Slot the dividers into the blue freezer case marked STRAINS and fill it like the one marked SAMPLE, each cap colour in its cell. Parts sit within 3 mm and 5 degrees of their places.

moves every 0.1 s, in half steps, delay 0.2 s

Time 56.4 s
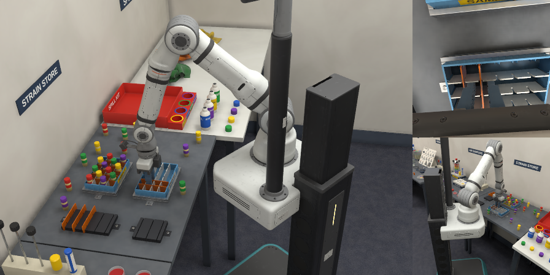C535 R441789602500600500522500597020e478645600

R497458497499498501500
R489460488500490500500
R477474478500480500500
R460490463500466500500
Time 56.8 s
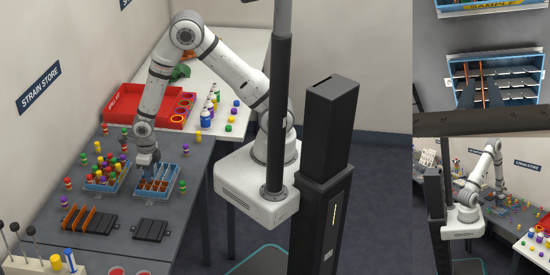C535 R441783601500600500522500598020e482642599

R445498450500452500500
R434500438500440500500
R429500432500434500500
R426500432500432500500
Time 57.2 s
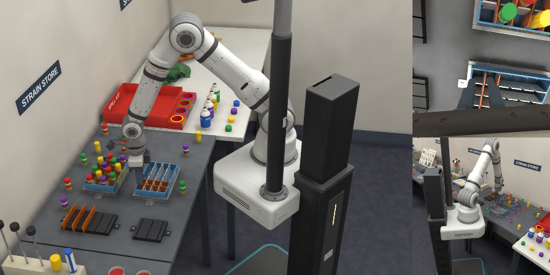C535 R431780593500600500493500600020e481642595

R426500432500434500500
R426500429500434500500
R426500429500432500500
R425500431500432500500
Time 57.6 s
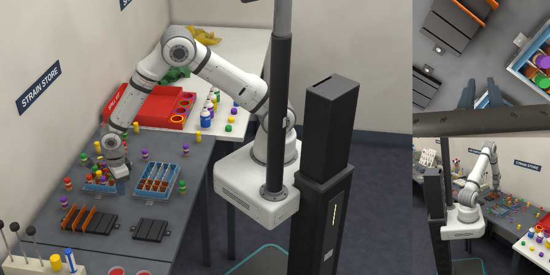C535 R416780579500600500447500585020e475649587

R426500432500432500500
R433504437499438501500
R441514446500446503500
R455522457500458503500
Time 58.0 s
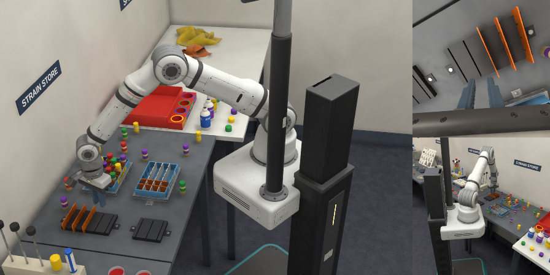C535 R400780564501600500413501549020e468659580

R470522471500472500500
R484514485500486500500
R495506494
hold
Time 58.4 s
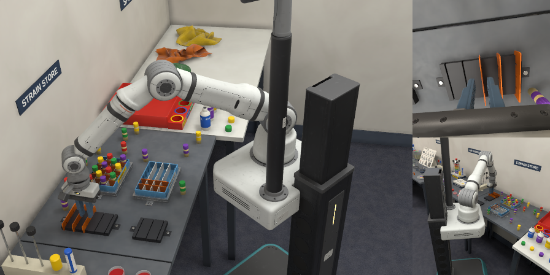C535 R392783556500600500403500525020e463669575

hold
hold
R499506501
R500512500500498500500
R501522501
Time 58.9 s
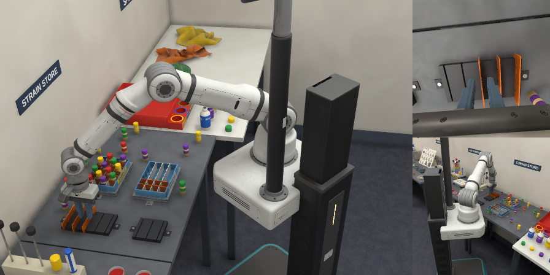C535 R391784556500600500403500523020e463670574

R501528501500498500500
R500524500
R499516499
hold
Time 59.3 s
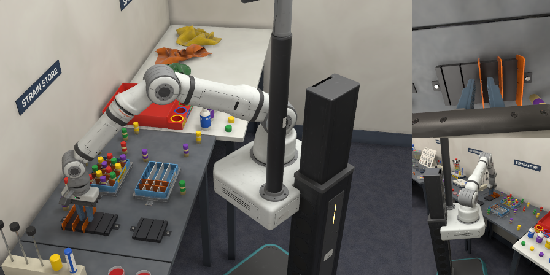C535 R391788556500600500403500522020e462673574

hold
R500500500
hold
R501500501500500500480
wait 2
